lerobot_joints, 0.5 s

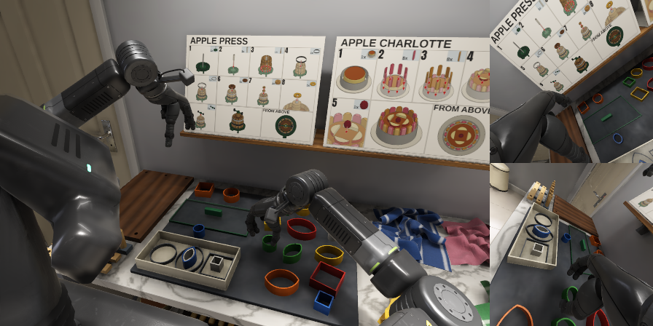R joints 74 39 -62 99 84 -70 -12, 502 -92 957, 1 1 -100, 42 91 1, 47, tips 15 16 124, 24 78 125, 6 78 125, -10 40 66, -22 39 59. L joints 112 32 -71 84 74 -97 49, 554 151 1205, 0 0 -100, -100 0 0, 96, tips 15 12 123, 23 -106 124, 6 -106 125, -10 -40 66, -21 -39 60. Torso joints 269. Base. Camera -76 -231 1505, 83 27 -48, 30 -95 -2
{"right_j1.pos": 74.2, "right_j2.pos": 39.3, "right_j3.pos": -62.3, "right_j4.pos": 98.7, "right_j5.pos": 84.1, "right_j6.pos": -69.8, "right_j7.pos": -11.7, "right_grip.pos": 49, "right_thumb_x.pos": 14.9, "right_thumb_y.pos": 15.6, "right_thumb_z.pos": 124.2, "right_index_x.pos": 23.7, "right_index_y.pos": 78.1, "right_index_z.pos": 125.2, "right_middle_x.pos": 5.9, "right_middle_y.pos": 77.6, "right_middle_z.pos": 125.0, "right_ring_x.pos": -10.2, "right_ring_y.pos": 40.2, "right_ring_z.pos": 65.5, "right_little_x.pos": -21.7, "right_little_y.pos": 39.1, "right_little_z.pos": 59.1, "left_j1.pos": 112.4, "left_j2.pos": 31.8, "left_j3.pos": -71.0, "left_j4.pos": 84.2, "left_j5.pos": 73.8, "left_j6.pos": -97.5, "left_j7.pos": 48.8, "left_grip.pos": 100, "left_thumb_x.pos": 15.1, "left_thumb_y.pos": 12.3, "left_thumb_z.pos": 123.0, "left_index_x.pos": 23.2, "left_index_y.pos": -105.6, "left_index_z.pos": 124.3, "left_middle_x.pos": 5.9, "left_middle_y.pos": -106.2, "left_middle_z.pos": 125.3, "left_ring_x.pos": -10.1, "left_ring_y.pos": -40.4, "left_ring_z.pos": 65.8, "left_little_x.pos": -21.3, "left_little_y.pos": -39.2, "left_little_z.pos": 59.5, "t1.pos": 269.1, "forward.pos": 0.0, "left.pos": 0.0, "turn_left.pos": 0.0}

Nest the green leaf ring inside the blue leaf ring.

{"right_j1.pos": 71.1, "right_j2.pos": 46.3, "right_j3.pos": -60.2, "right_j4.pos": 95.4, "right_j5.pos": 83.8, "right_j6.pos": -67.8, "right_j7.pos": -13.1, "right_grip.pos": 49, "right_thumb_x.pos": 15.0, "right_thumb_y.pos": 15.2, "right_thumb_z.pos": 124.2, "right_index_x.pos": 23.7, "right_index_y.pos": 78.1, "right_index_z.pos": 125.2, "right_middle_x.pos": 5.9, "right_middle_y.pos": 77.5, "right_middle_z.pos": 125.0, "right_ring_x.pos": -10.2, "right_ring_y.pos": 40.2, "right_ring_z.pos": 65.7, "right_little_x.pos": -21.3, "right_little_y.pos": 39.0, "right_little_z.pos": 58.5, "left_j1.pos": 112.4, "left_j2.pos": 31.8, "left_j3.pos": -71.0, "left_j4.pos": 84.2, "left_j5.pos": 73.8, "left_j6.pos": -97.4, "left_j7.pos": 48.8, "left_grip.pos": 100, "left_thumb_x.pos": 15.1, "left_thumb_y.pos": 12.0, "left_thumb_z.pos": 123.1, "left_index_x.pos": 23.1, "left_index_y.pos": -105.7, "left_index_z.pos": 124.2, "left_middle_x.pos": 6.0, "left_middle_y.pos": -106.2, "left_middle_z.pos": 125.3, "left_ring_x.pos": -10.4, "left_ring_y.pos": -40.6, "left_ring_z.pos": 66.1, "left_little_x.pos": -21.0, "left_little_y.pos": -39.3, "left_little_z.pos": 59.5, "t1.pos": 269.1, "forward.pos": -0.1, "left.pos": -0.1, "turn_left.pos": 0.0}
